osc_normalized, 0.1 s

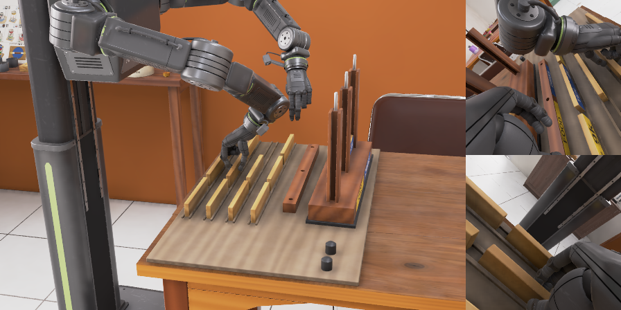R 356 26 806, 0 0 -100, -100 -4 -1, 11, tips 13 27 104, 20 50 106, 5 50 105, -8 34 55, -18 33 51. L 476 186 905, 1 1 -100, -31 95 0, 30, tips 12 -18 104, 20 -60 105, 5 -61 105, -9 -34 55, -18 -32 50. Base. Camera 828 -1475 1479, -28 88 -38, 96 29 -3

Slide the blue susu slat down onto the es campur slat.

[0.000, 0.000, 0.000, 0.000, 0.000, 0.000, 1.00, 0.000, -0.010, 0.000, 0.000, 0.000, 0.000, 0.000, -0.009, 0.000, 0.000, 0.000, 0.000, 0.000, 0.000, 0.000, -0.042, 0.002, -0.005, 0.000, -0.001, -0.112, 0.24, 0.000, 0.000, 0.000, 0.000, 0.000, 0.000, 0.000, 0.000, 0.000, 0.000, 0.000, 0.000, 0.000, 0.000, 0.000, 0.000, 0.000, 0.000]
